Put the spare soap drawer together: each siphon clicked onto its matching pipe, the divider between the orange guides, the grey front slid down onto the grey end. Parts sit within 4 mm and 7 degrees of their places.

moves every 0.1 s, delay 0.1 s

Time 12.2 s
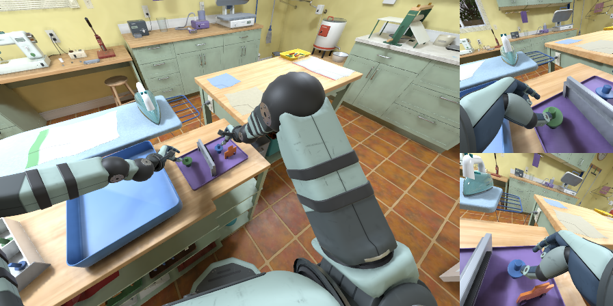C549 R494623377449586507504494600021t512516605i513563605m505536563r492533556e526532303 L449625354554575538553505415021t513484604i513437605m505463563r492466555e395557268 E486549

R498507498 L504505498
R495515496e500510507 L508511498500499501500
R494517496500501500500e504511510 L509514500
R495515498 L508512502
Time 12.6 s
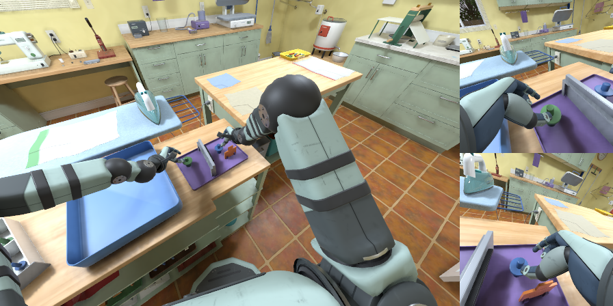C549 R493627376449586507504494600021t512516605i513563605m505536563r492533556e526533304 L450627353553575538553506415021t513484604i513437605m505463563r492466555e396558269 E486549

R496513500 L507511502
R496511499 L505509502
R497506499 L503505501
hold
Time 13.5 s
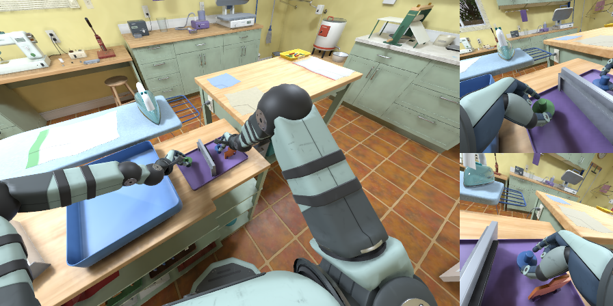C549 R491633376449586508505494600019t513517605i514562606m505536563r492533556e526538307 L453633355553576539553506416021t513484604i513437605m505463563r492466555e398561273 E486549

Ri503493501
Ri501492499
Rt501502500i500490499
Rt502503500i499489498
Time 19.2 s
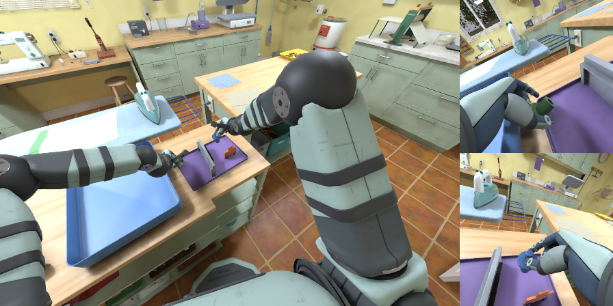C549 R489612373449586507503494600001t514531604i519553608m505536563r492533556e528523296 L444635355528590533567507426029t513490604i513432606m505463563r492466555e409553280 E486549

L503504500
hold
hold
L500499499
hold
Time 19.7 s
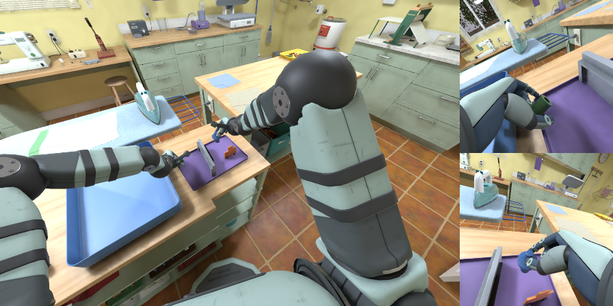C549 R489611373449586507503494600001t514531604i519553608m505536563r492533556e528523296 L445637356529590534567507426029t513490604i513432606m505463563r492466555e410554281 E486549

hold
hold
L500499499
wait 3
Lt504486500i505511499
Lt504485500i505510500
Li504509500
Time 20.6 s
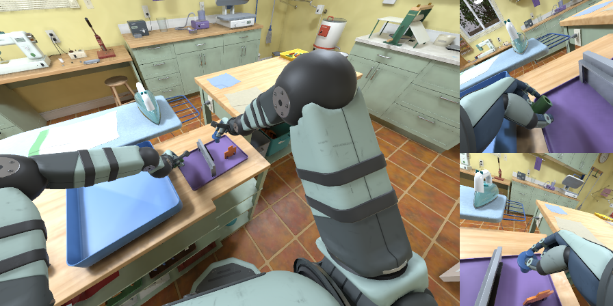C549 R489611373449586507503494600001t514531604i519553608m505536563r492533556e528523296 L444636356529590534567507426021t515484605i516437605m505463563r492466555e410554281 E486549

Li501508500
Lt501497500i500508500
Lt501495500i500508500
Lt502493499i500509499
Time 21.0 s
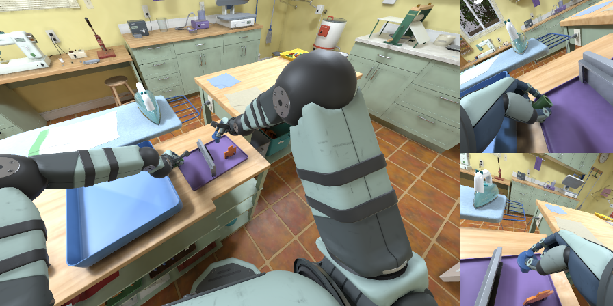C549 R489611373449586507503494600001t514531604i519553608m505536563r492533556e528523296 L444636356529590534567507426011t516477605i518444606m505463563r492466555e410554281 E486549

Lt502490498i500510498
Lt502488497
Lt501485496
hold
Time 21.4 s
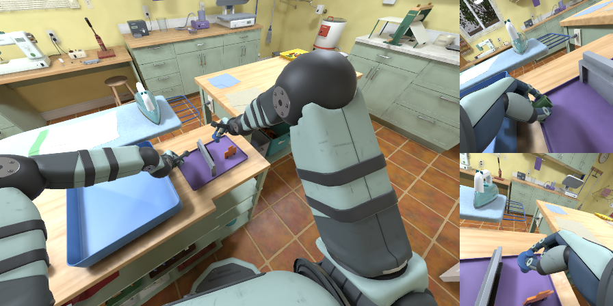C549 R489611373449586507503494600001t514531604i519553608m505536563r492533556e528523296 L444636356529590534567507426010t517476605i519445607m505463563r492466555e410554281 E486549

hold
L503493500499502502500
L505487500498503504500
L508486499497504506500
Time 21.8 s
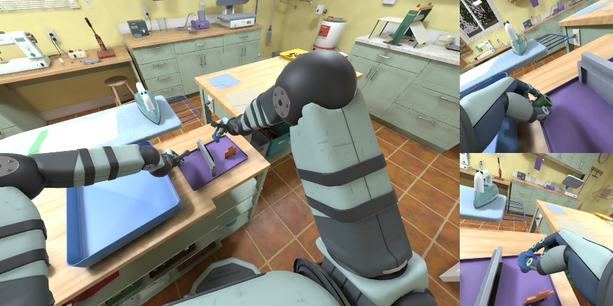C549 R489612373449586507503494600001t514531604i519553608m505536563r492533556e528523296 L445635356527591532565507424009t517475605i519443607m505463563r492466555e411554281 E486549

L511490497496505508500
L515494495496507509500
L518497493495508511500
L520498491494508512500e523496510
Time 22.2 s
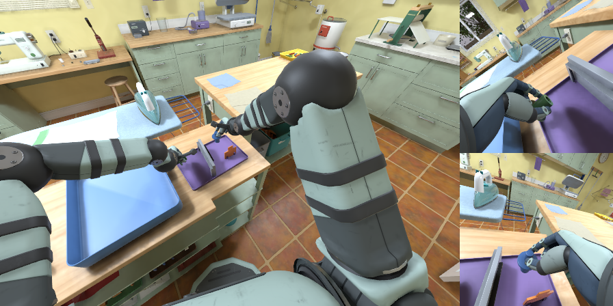C549 R489611373449586507503494600001t514531604i519553608m505536563r492533556e528523296 L450632355519595525557510419009t517475605i519443607m505463563r492466555e416549283 E486549

L522499490493509513500
L523500489493510513500
L523499489494510514500
L522499489494509513500
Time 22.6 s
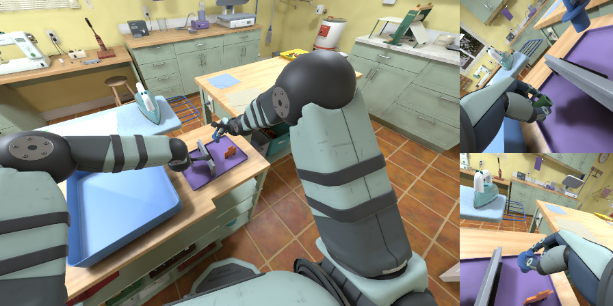C549 R489612373449586507503494600001t514531604i519553608m505536563r492533556e528523296 L458632350503599513543511411009t517475605i519443607m505463563r492466555e427547286 E486549

L521500489493509513500
L517503491494508512500
L512506494495507510500
L507511496496506507500
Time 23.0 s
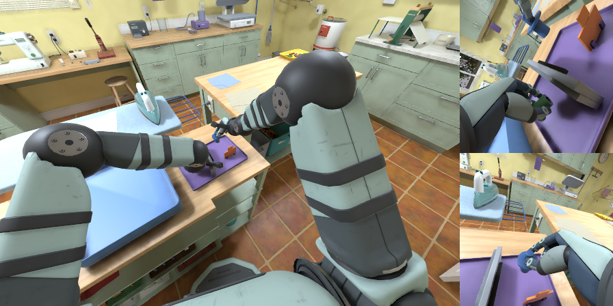C549 R489612373449586507503494600001t514531604i519553608m505536563r492533556e528523296 L465632347487599506531510405009t517475605i519443607m505463563r492466555e439545289 E486549

L503512498498504505500
L500508499499502503500
L500503499
hold
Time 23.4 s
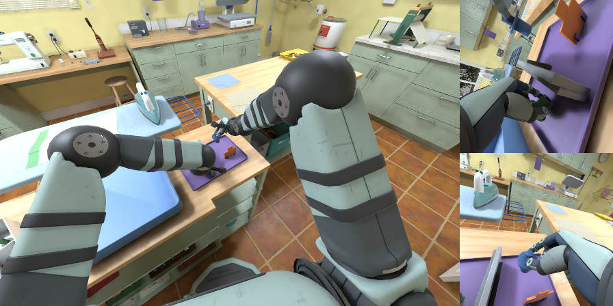C549 R489612373449586507503494600001t514531604i519553608m505536563r492533556e528523296 L466637346479598503524508403009t517475605i519443607m505463563r492466555e444547290 E486549

hold
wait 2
L499501499
L499502499
L500502499
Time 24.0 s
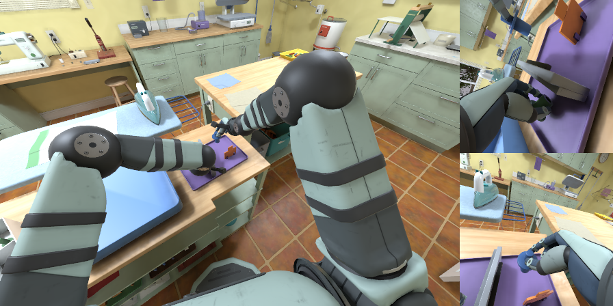C549 R489612373449586507503494600001t514531604i519553608m505536563r492533556e528523296 L466637346479598503524508403009t517475605i519443607m505463563r492466555e444547291 E486549

L500502499
L500502499
hold
L500501499
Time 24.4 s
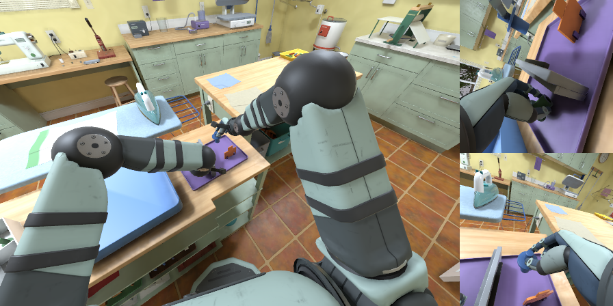C549 R489612373449586507503494600001t514531604i519553608m505536563r492533556e528523296 L466638346479598503524508403009t517475605i519443607m505463563r492466555e445548291 E486549

L500501498
L500501498
L500501499
L500501499
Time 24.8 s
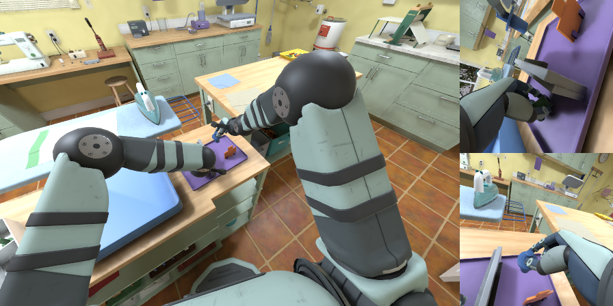C549 R489612373449586507503494600001t514531604i519553608m505536563r492533556e528523296 L466639346479598503524508403009t517475605i519443607m505463563r492466555e445549291 E486549

L500501499t500499499
L500499499
hold
Lt501494498
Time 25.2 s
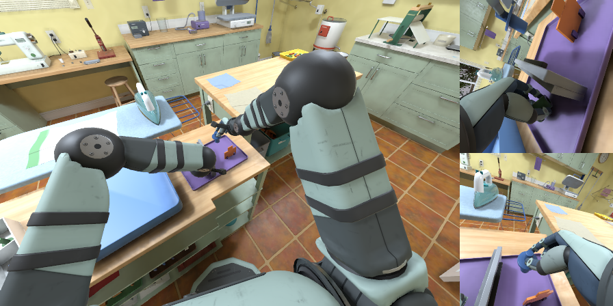C549 R489612373449586507503494600001t514531604i519553608m505536563r492533556e528524296 L466639346479598503524508403011t516477605i519445607m505463562r492466555e445549291 E486549

Lt502489498
Lt502484497
hold
Lt501495499i500505499
